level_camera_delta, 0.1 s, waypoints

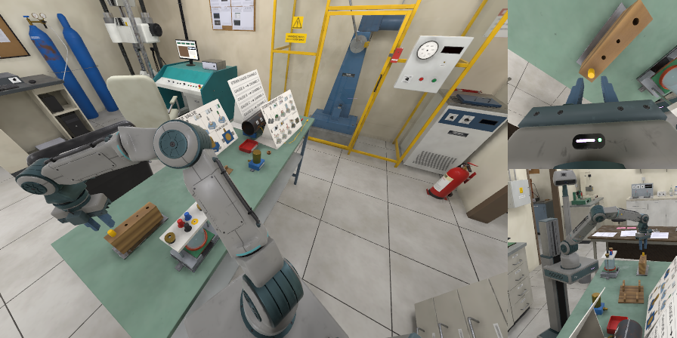R -493 506 294, 1 100 1, 96 -1 28, 32. Base. Camera 1528, 0 66 75, 100 0 0

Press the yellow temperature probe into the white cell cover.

R498510501500501501500 B500500500
